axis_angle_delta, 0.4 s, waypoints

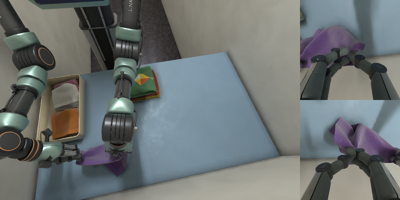R 605 -59 182, 12 35 -93, -36 89 29, 0, tips 0 0 143, 12 0 143, -12 8 147. L 597 106 182, 14 -19 -97, 25 96 -15, 0, tips 0 6 145, 12 -9 146, -12 -7 148. Base. Camera 648 222 760, -40 4 -92, 9 100 0

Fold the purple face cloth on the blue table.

right position: 0.0 0.0 0.0; gripper: 0.1; thumb: 0.0 2.4 -1.7; index: 0.0 -1.3 -0.8; middle: 0.0 -2.5 -1.3
left position: 0.0 -0.1 0.0; thumb: 0.0 -2.9 -1.9; index: 0.0 2.1 -1.1; middle: 0.0 2.6 -1.4
base: 0.0 0.0 0.0
